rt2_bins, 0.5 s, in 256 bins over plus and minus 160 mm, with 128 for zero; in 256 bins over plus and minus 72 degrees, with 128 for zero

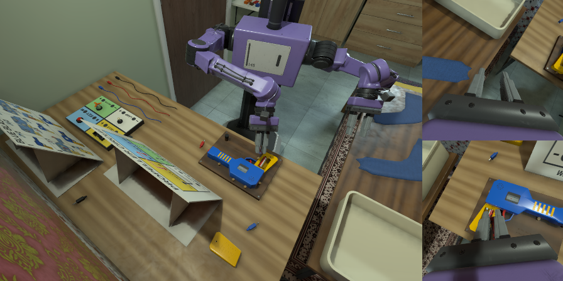R 607 92 93, 58 17 -79, 28 -96 0, 13. L 440 401 135, 61 9 -79, 15 -99 0, 36. Base. Camera 1100 77 707, -59 -21 -78, -35 94 1

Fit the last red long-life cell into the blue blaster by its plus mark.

0 140 145 114 129 121 89 229 128 128 128 128 128 128 157 128 128 128
